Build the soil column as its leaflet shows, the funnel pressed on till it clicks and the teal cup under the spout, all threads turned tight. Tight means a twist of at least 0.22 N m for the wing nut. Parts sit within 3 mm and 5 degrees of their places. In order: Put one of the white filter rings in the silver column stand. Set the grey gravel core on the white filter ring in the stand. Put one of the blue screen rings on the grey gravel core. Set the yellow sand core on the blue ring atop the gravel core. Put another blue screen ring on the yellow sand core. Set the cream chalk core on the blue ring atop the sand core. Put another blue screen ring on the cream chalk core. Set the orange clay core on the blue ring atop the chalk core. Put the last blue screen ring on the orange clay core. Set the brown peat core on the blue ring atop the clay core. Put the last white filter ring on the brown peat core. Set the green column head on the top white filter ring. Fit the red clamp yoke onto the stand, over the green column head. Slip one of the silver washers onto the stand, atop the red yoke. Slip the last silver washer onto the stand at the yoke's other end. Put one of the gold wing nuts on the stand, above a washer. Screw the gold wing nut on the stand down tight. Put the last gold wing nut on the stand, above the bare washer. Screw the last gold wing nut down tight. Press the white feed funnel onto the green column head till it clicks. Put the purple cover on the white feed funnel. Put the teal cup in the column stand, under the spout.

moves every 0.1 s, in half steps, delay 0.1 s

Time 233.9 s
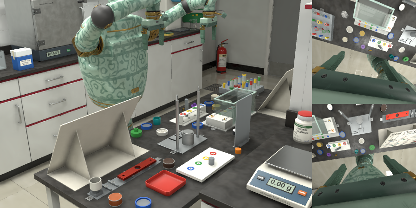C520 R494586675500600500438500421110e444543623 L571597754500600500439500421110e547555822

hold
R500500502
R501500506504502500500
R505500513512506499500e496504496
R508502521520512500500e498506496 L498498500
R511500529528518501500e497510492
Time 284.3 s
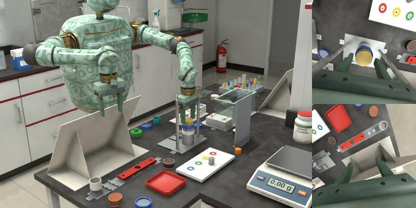C520 R452631583502600500416501445067e380574598 L531664643501600500431500428061e528590714

L450460551500536500500
L432472565502538500500
L423484576502538500500
L419496580502538500503
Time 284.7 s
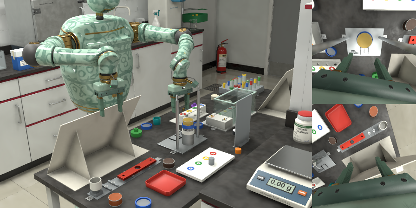C520 R452631583502600500416501445067e380574598 L522657652501600499417501445064e534584722

L419512580502538502500
L423524578502540502500
L427540577502540502500
L431554575502540500503
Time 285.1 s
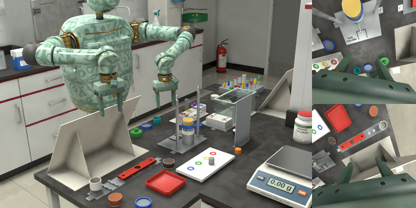C520 R452631583502600500416501445067e380574598 L504660671501600499403501474067e539585731

L436566571502538500500
L440570568502536502500
L443570564502536502500
L445566560500536500500
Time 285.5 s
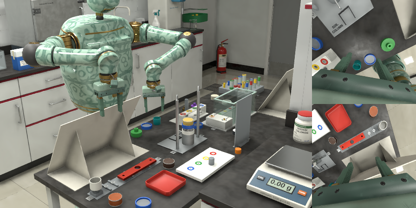C520 R452631583502600500416501445067e380574598 L490674685501600499400501502070e539595733

L454552549500528500500
L468534535500518500503
L484516518500510500500
hold
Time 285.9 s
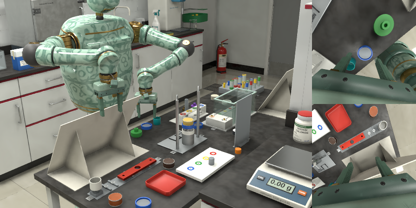C520 R452630583502600500416501445067e380574598 L482683694501600499402501519073e537602733

hold
L500500500
hold
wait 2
L500518500
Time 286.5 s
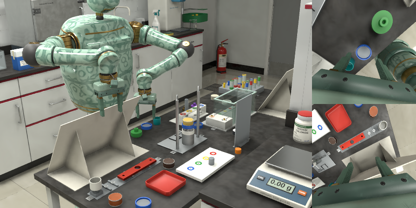C520 R452631583502600500416501445067e380574598 L482684695501600499402501521073e537603733

L502536500
L500546502
L500548500
L500540500
